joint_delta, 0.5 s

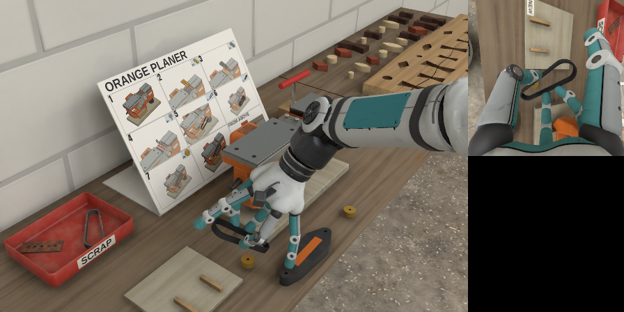R joints 27 26 93 38 57 0, 658 -156 90, 38 38 -84, 69 -73 -3, 32, tips 0 -25 146, 90 -29 144, 14 20 146, -12 18 146, -93 -30 143. Torso joints 493. Base. Camera 237 390 698, 53 -65 -54, -78 -63 0

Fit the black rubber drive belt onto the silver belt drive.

R707495626849577485485t500519490i499500500m495485493r505484492l503501501 B500500500
